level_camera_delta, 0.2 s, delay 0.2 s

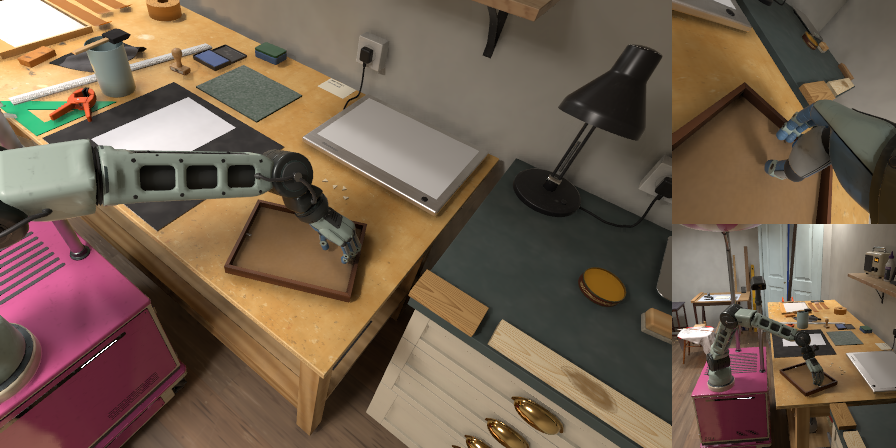R 61 656 518, 1 100 0, 98 -1 -20, 32, tips 12 19 105, 17 60 105, 3 67 107, -10 60 103, -23 62 92. Camera 1586, 7 75 66, 100 -9 0

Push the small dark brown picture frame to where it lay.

R501484500500500500496t500500500i500501500m500493499r500500500l500500500
